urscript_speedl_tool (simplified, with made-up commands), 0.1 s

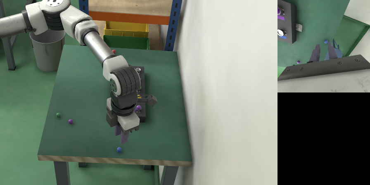R 16 838 685, 0 100 1, 51 1 -86, 26. Camera 1701, 6 69 72, 100 -8 0

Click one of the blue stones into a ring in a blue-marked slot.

speedl(in_tool([-0.015, 0.015, 0.075, 0.00, 0.00, 0.00]), a=5)
rq_move(196)
